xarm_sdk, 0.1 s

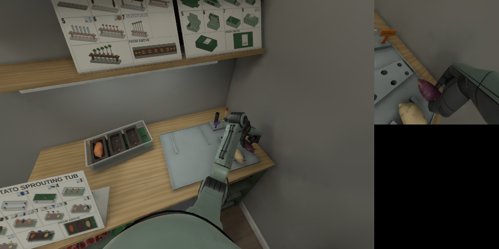R 513 -514 103, -20 -4 -98, 17 -99 1, 22, tips 19 28 148, 20 85 150, 8 54 76, -13 50 68. Base. Camera 108 -23 798, 68 -19 -71, -27 -96 0
arm.set_servo_cartesian([513.3, -514.1, 103.1, 179.5, 11.5, 9.8])
arm.set_gripper_position(164)
arm.move_thumb(19.2, 28.1, 148.3)
arm.move_index(19.6, 85.0, 149.7)
arm.move_middle(8.3, 53.8, 76.1)
arm.move_ring(-13.4, 50.4, 68.3)
base.move(0.0, 0.0, 0.0)

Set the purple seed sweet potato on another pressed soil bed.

arm.set_servo_cartesian([522.3, -487.0, 125.9, 179.5, 11.5, 16.3])
arm.set_gripper_position(50)
arm.move_thumb(21.1, 49.7, 142.6)
arm.move_index(22.7, 62.3, 143.8)
arm.move_middle(8.2, 53.8, 76.0)
arm.move_ring(-13.3, 50.4, 68.1)
